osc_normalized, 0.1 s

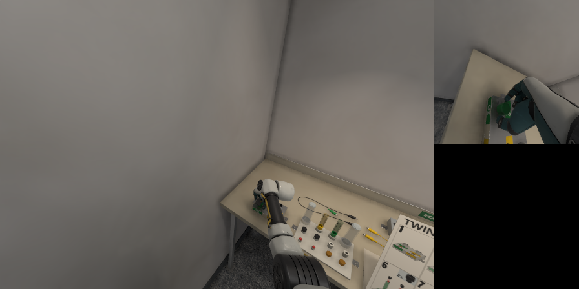R 676 -129 54, 8 -8 -99, 84 55 3, 21, tips 15 22 124, 15 72 125, 6 43 74, -10 41 66, -22 39 59. Base. Camera 84 10 719, 86 12 -49, 14 -99 0

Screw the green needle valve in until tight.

[0.000, 0.000, -0.002, 0.036, 0.035, -0.055, 0.55, 0.000, 0.000, 0.000, 0.000, 0.000, 0.000, 0.000, 0.000, 0.000, 0.000, 0.000, 0.000, 0.000, 0.000, 0.000, 0.000, 0.000, 0.000]
